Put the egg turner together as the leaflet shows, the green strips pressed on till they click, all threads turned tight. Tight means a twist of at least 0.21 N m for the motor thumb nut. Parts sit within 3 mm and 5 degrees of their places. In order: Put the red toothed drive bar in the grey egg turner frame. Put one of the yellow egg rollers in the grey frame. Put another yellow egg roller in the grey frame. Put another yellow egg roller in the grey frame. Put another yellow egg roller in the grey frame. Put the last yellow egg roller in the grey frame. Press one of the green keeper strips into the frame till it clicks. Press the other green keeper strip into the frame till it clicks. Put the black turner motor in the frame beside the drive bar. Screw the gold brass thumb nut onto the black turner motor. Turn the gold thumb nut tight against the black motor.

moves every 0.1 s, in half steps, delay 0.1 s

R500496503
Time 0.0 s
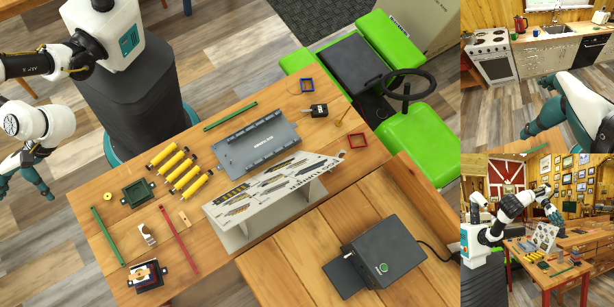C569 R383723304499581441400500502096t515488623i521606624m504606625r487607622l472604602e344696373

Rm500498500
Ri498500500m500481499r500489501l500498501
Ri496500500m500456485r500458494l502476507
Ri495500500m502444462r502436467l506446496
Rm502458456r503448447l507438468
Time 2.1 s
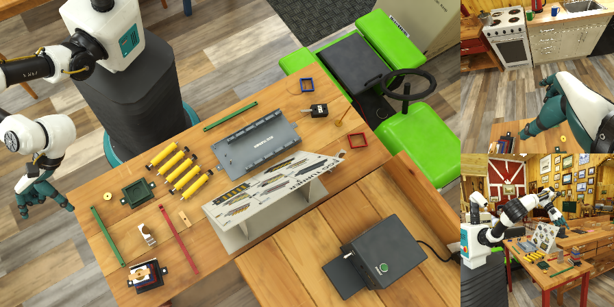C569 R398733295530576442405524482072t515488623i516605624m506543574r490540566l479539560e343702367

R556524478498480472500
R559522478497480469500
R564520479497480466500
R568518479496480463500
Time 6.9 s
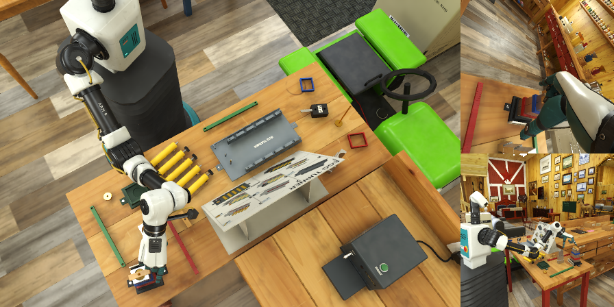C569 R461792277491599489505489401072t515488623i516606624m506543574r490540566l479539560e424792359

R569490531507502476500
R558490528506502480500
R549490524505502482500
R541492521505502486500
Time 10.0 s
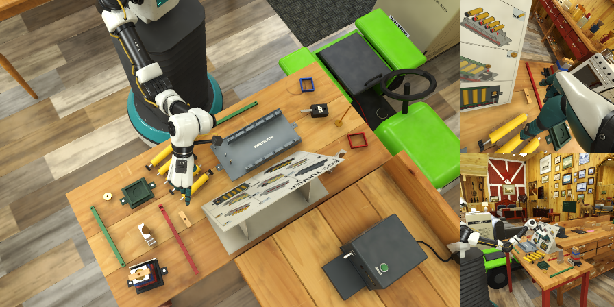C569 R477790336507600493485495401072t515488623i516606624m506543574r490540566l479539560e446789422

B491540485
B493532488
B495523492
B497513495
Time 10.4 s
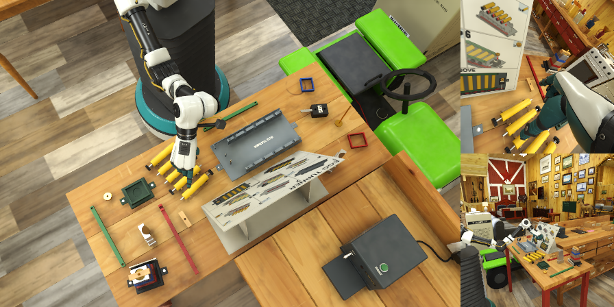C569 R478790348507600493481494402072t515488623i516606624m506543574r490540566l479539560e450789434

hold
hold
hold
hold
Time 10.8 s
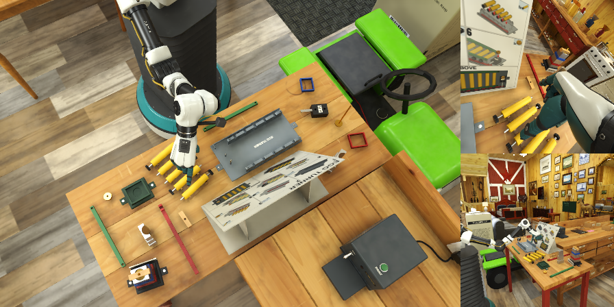C569 R477790347507600493481495402072t515488623i516606624m506543574r490540566l479539560e450789435

hold
hold
hold
hold
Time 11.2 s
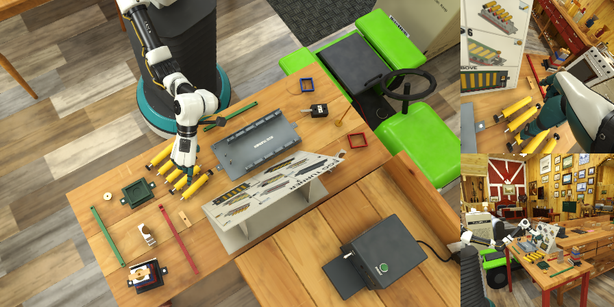C569 R478790348507600493481495402072t515488623i516606624m506543574r490540566l479539560e450789435

R492502494500494503500t500504501i500496501
R483508483500484507500t500512501i500489501
R470518469499474512500t500511501i500488501
R458524456500466514500t500513500i500486500
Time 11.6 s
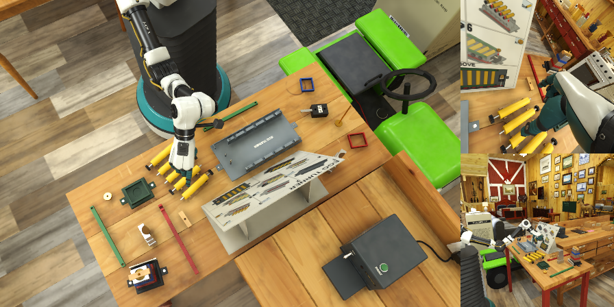C569 R473793343502600494495494400055t515499624i516594625m506543574r490540566l479539560e447789433

R443528441498456520500t500512500i500487500
R434526430495450525500t500513500i500487500
R428526428492446526500t500514500i500487500
R428522435490446522500t500512500i500488500
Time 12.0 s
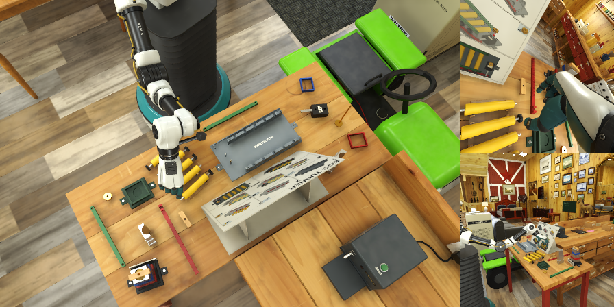C569 R460799329488599490528494404034t515512624i516579625m506543574r490540566l479539560e436785427

R436522448490454518500t500510500i500495500
R451524461491464513500t500502500i500496500
R472528478493476507500t500502500i499498500
R487526491495490504500t500502499i500496499
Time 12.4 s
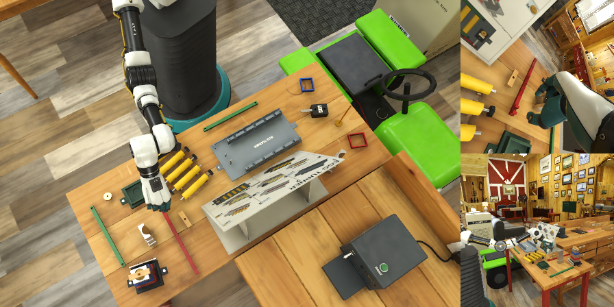C569 R449806319483597480554493416022t515520624i515572625m506543574r490540566l479539560e429782424

R496516499t501518496i502483496m500500498r500500498l500500498
Rt500506499i500494499m501500500r500500499l500499500
R499496504t501516496i501485496m500500498r500500497l500500498
Rt499491502i498510502m500500502r500500501l500500501
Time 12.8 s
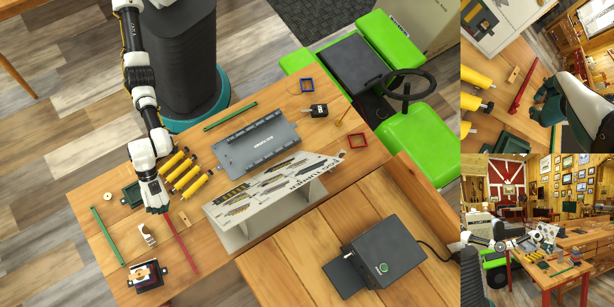C569 R449808319482596480554492416002t516534622i516559622m506543573r490540564l479539558e429782424

R499498504
R501514508i499512503
R501530513
R501542516
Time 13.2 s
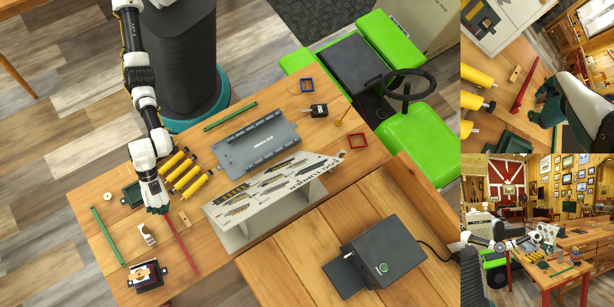C569 R449813320482596480554492416020t515522624i515571625m506543575r490540566l479539559e428785425

R500546514
R502544511
R503532507
R502516504
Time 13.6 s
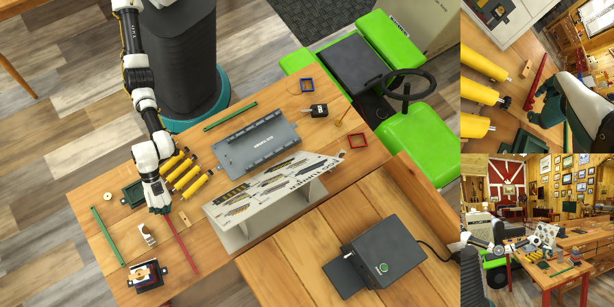C569 R450822322482596480554492416020t515522624i515571625m506543575r490540566l479539559e426790427

hold
hold
R498498503t501506500i500494500
Rt501502500i500497500
R498500503t501507499i501493499m500500498r500500499l500500499
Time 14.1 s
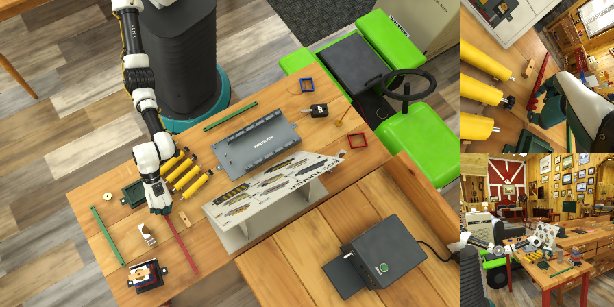C569 R449822321482596479554492416017t515524624i515569626m506543575r490540566l479539559e426790428

Rt501511498i502488497m500500497r500500497l501500497
Rt501514496i502486496m500500497
Rm500500497r500500497
Rt501512497i501490497m500500497r500500497l501500498
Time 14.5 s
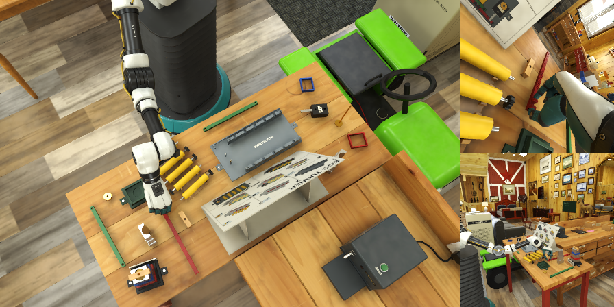C569 R449822321482596479554492416009t516529623i516563624m506543571r490540563l479539557e426790428

R499496504m500500497l501500498
R499478504m500500497r500500497l500500498
R495456507501498498500t500509498i501492498m500500497r500500497l500500498
R479428512501488498500t500504499i500496499m500500497l500500498
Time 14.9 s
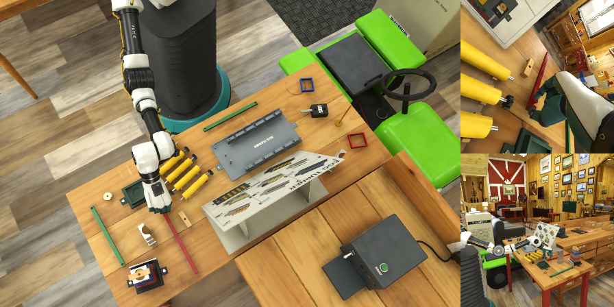C569 R449817322483596480555492417009t515530624i516564625m506543567r490540559l479539554e426790427

R455416522500478500500t500503500i500497500m500500497r500501498l500501498
R423424537500466497500i501496499m500501498
R404440550501454496500t501505499i501494499m500501498l500501499
R408454558501444498500t501507498i501492498r500501499l500501499
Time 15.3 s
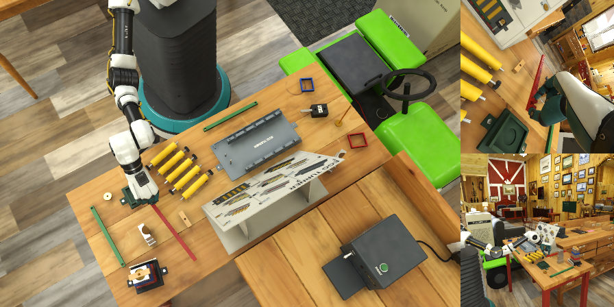C569 R435804328489596476572492431008t515531624i516562624m507544564r490541558l479540552e403788427

R427464563501440498500t501510498i501491498m500501499l500501499
R463470571498436499500t501509498i501492498r500501499l500501499
R502474582498434499500t499498502i499503502m500499511r500499509l501498508
R543480589497432500500t499497501i499503501m500499510r500499508l501498508
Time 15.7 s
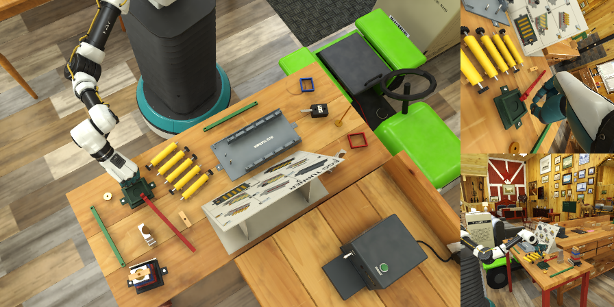C569 R427799342500596472595492470000t516539622i517555623m507544565r490541559l478541553e376777432

R572486586496436499500t499493502i499507502m500499509r500499507
R559490558497458498500t500501500i500499500l500500502
R524494524t501507498i501494498m500500498r500500498l500500499
R504496505t501513496i502487496m500500497r500500497l500500497
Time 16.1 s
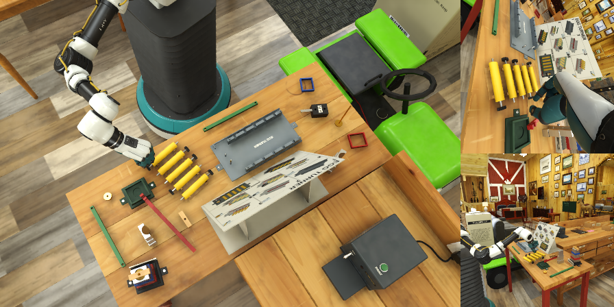C569 R437797354509595471600491500000t516539623i517555623m507543573r490540564l479539559e374775432

Rt499497501i499503501m500500501r500500501l500500501
hold
R502496501500502500500t499485502i498514502l500500502
R499498492499510502500t500485501i499514501
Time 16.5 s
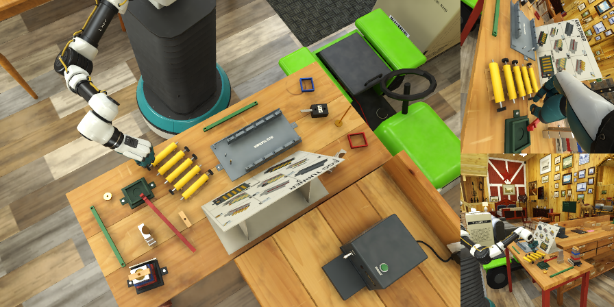C569 R437797353508595471600491499007t515531624i515563625m507543574r490540566l479539560e374776432

R496504478500522503500
R494510459501536506500
R496516443503548507500
R496522432505560506500
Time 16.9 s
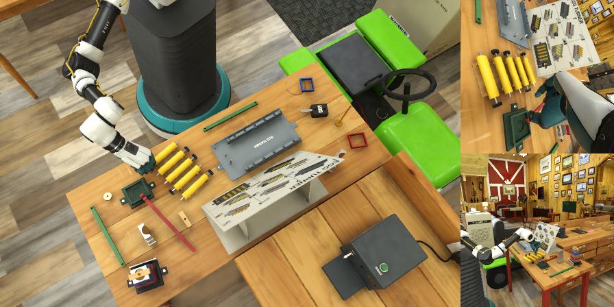C569 R435801343497596473595495471020t515522624i515571626m507543574r490540566l479539560e383783430

R496524429507564507500
R497520434506560509500
R498514447503550507500
R498516467499532504500
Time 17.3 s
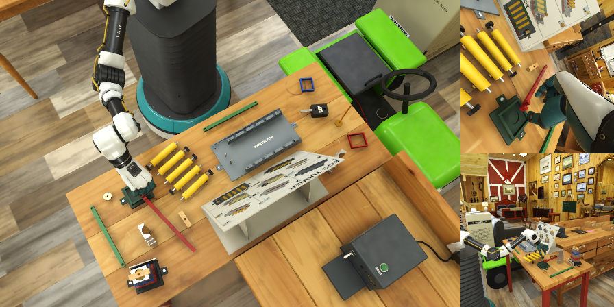C569 R435806330484597482577500436020t515522624i515571626m507543574r490540566l479539560e405787426

R498520486498516503500
R497512498
hold
R500496503499500502500
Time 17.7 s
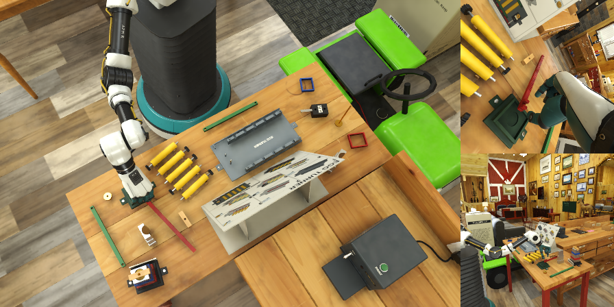C569 R434808329482597482574501433020t515522624i515571626m507543574r490540566l479539560e408787426

hold
hold
R501512506
R503526507502502501500
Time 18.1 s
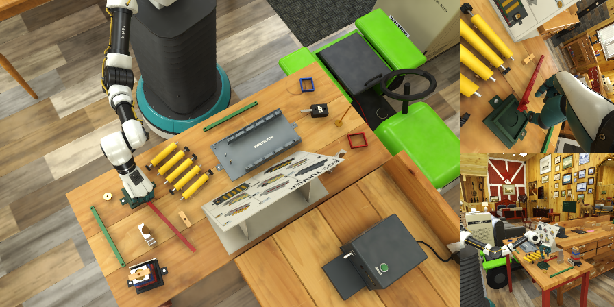C569 R435811329481597482574501433020t515522624i515571626m507543574r490540566l479539560e408788426

R501532506
R500526503
R499514504
hold
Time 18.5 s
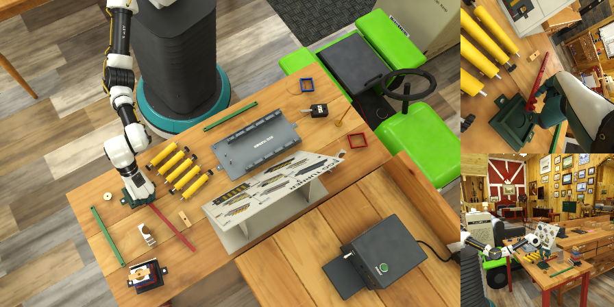C569 R435816329481597483573502432020t515522624i515571625m507543574r490540566l479539560e409790427

R499498504
hold
Rt500507500i500494500
Rt500502500i500497500
R499500502t501507499i501493499m500500499r500500499l500500499
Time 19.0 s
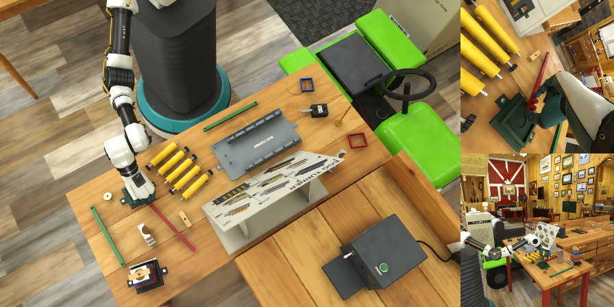C569 R435816329481597482573502432017t515525624i515570626m507543574r490540566l479539560e408790427

Rt501512497i502487497m500500497r500500497l500500497
Rt501515496i502484496l501500497
Rm500500497r500500497
Rm500500497r500500497l501501498
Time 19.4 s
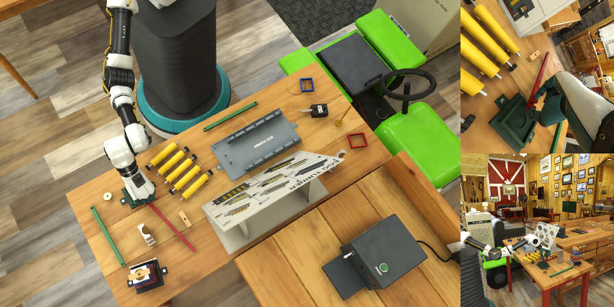C569 R435816329481597482573502432009t515529624i515564624m507543571r491540563l479539557e409790427

Rt501512497m500500497l500500498
R499496504m500500497r500500497l500500498
R499478504m500500497r500500497l500500498
R500454503t501510498i502491498m500500497l500501498
R499428504t500505499i501495499m500500497r499501497l500501498
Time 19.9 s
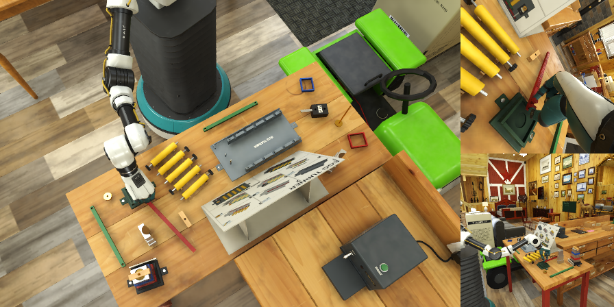C569 R435812329481597483573502432009t515530624i515564625m507544567r491540559l479540553e409789426

R498412510500498500500t500503499i500496499r499501499
R489398526500492497500m500501499r499502499l500501499
R480394547498484496500
R475414571499472494500t501504499
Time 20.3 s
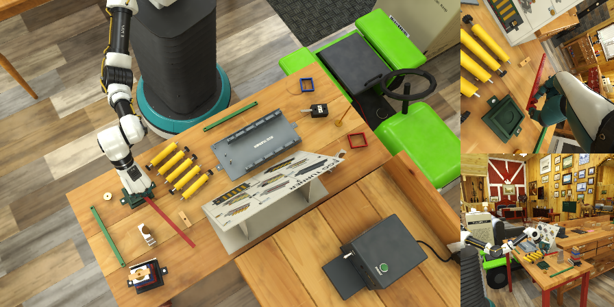C569 R432793333483597481577501436010t515529624i515565625m507544565r490542557l478541552e403783424

R480444588500462493500t501506499i501493498
R513470597503452492500t501507499i501492498m500501499r500501499
R560492596503442492500t502509498i502490497l500500499
R597512585503438492500t501510498i502489497
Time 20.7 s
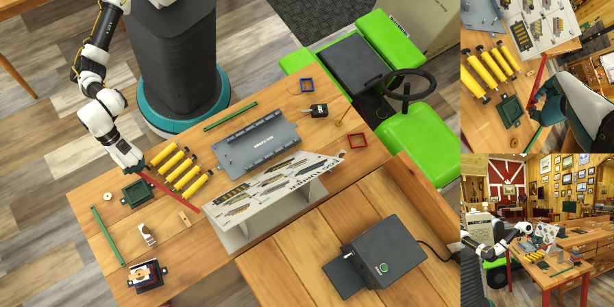C569 R433785350492597477592498460010t515530624i515565625m507545564r490542557l478541552e381778429

R613520572502440494500t501511497i502488497m500500499
R618520565502442494500
R618516562502446494500t502513496i502487496
R618510562499448494500t501510498i501489497
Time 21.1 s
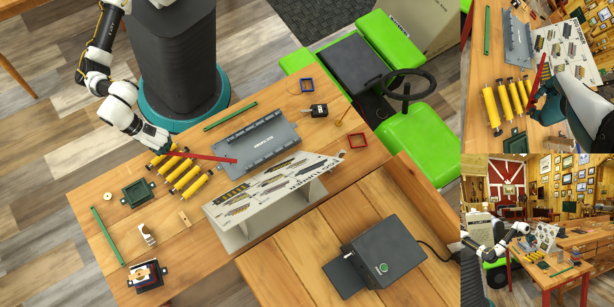C569 R457790364506597477600495502010t515530624i516564625m507545563r490543556l478541551e396787428

R618506562499450494500t501506499i500493498
R616508561499452494500t501504499i500494498
R613516559499454494500m499500501l501500501
R597534553498462496500i501494499r500500501
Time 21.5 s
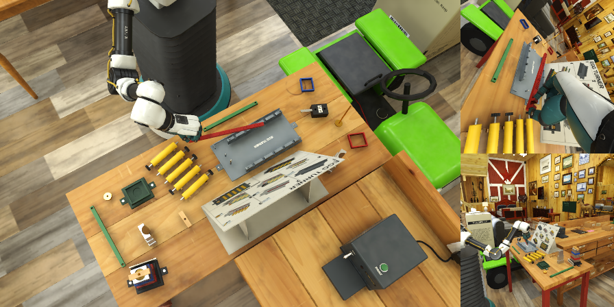C569 R482792377517597481592491537010t515529624i515564625m507545563r490543556l478541551e421794429

R575554540498472496500m500499502
R543558525500482497500t501506499
R518550513i501493498
R504532505
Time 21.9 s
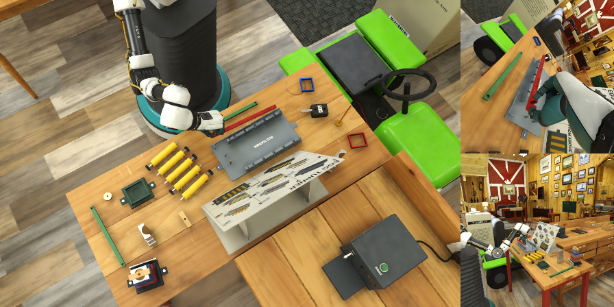C569 R496804384522596484583490554010t515530624i515565626m507544565r490543557l479541552e430799434

Rt501505499i501494498
hold
hold
R499512502500500497500
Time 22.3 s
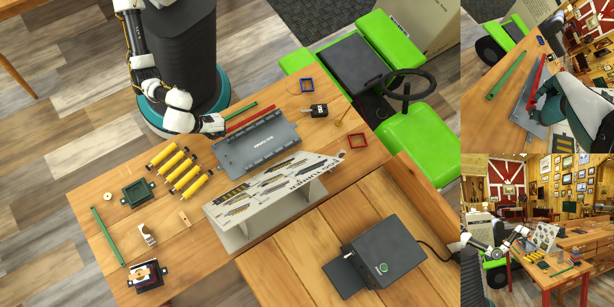C569 R496807384522596484583490554010t515529624i516565625m507544565r490543557l479541552e430800435

R500528500
R500538497501502496500
R502536497
R502530494500502497500
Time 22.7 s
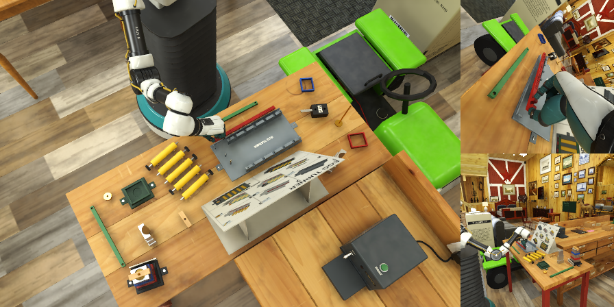C569 R496814383524596484584488553010t515529624i516565625m507544565r490543557l479541552e428803437

R505520493498502499500
R502516497
R502514501
hold
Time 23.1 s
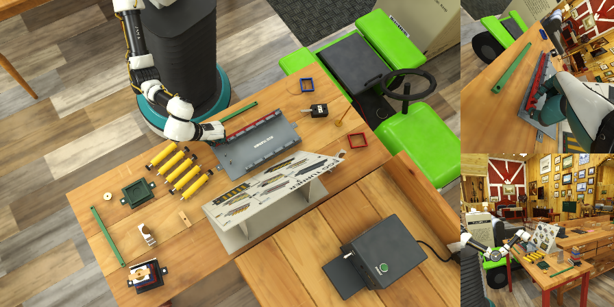C569 R497819382525595483584488553010t515529624i516565625m507544565r490543557l479541552e428804438

R500500503
hold
R500496503
Rt501504499i500496499
Rt500501500i500499500
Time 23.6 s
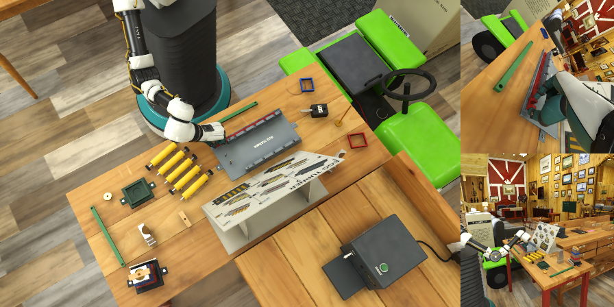C569 R497820382525595483584488553010t515529624i516564625m507544565r490543557l479541552e428804438

Rt500499500i500501500
Rt500497500i500503500
hold
hold
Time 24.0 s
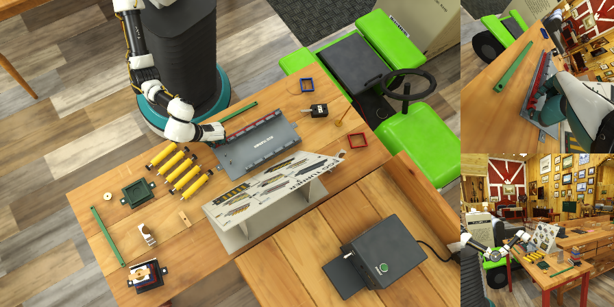C569 R497820382525595483584487553014t515527624i515567625m507544565r490543557l479541552e428804438

R500494503t500499500m500499503r500500502l500499502
R500478503t500499500m500500506l500500503
R499458502500502500500i500501500m499500506r500497504l500499504
R487446498496516499500m499500506r500499503l500499502
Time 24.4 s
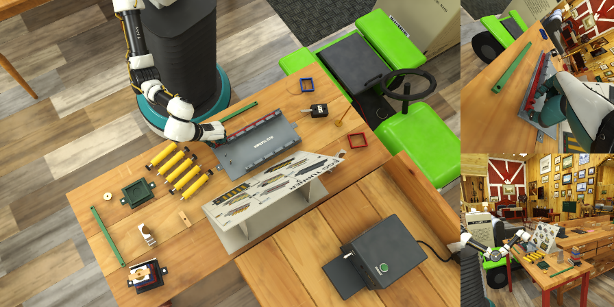C569 R497814382525595483585487551015t515526624i515568625m506544571r490541561l478541555e428803437

R473446493490534500500l500500502
R460460487487552501500r500500502l500500502
R452478481486562502500r500500502
R445492474487568505500r500500502
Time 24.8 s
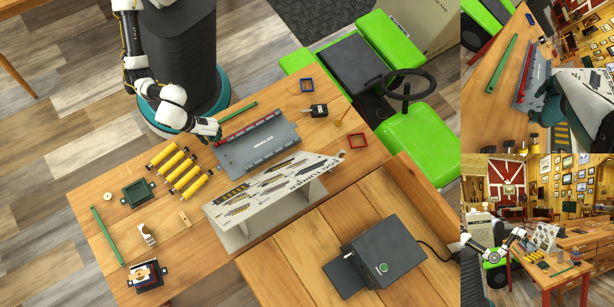C569 R489808378516594468597491522016t515525624i515569625m506543573r490541563l478540557e419807439

R442498467487568505500m500500501r500500502l500500501
R441504459487568508500r500500502
R442506454489568509500
R447504451490568510500r500499501l501499501
